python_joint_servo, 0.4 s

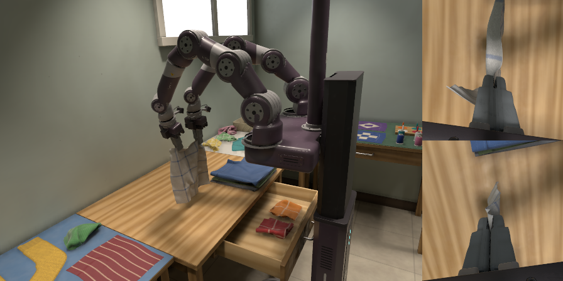R joints -26 41 14 86 -9 42 -58, 469 -19 1061, 0 -12 -99, -100 -1 0, 5. L joints 1 34 17 95 34 40 51, 478 117 1079, 0 -35 -94, -98 17 -7, 2. Torso joints 866. Base. Camera -282 989 1485, 53 -78 -32, -84 -54 -7
right.servo_j([-0.446, 0.716, 0.237, 1.505, -0.157, 0.740, -1.017])
right.gripper.move(0.005)
left.servo_j([0.016, 0.597, 0.292, 1.654, 0.588, 0.690, 0.896])
left.gripper.move(0.002)
torso.move(0.866)
base.move(0.000, 0.000, 0.000)

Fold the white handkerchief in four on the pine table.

right.servo_j([-0.475, 0.729, 0.219, 1.473, -0.244, 0.828, -0.924])
right.gripper.move(0.000)
left.servo_j([0.027, 0.609, 0.299, 1.661, 0.639, 0.682, 1.001])
left.gripper.move(0.004)
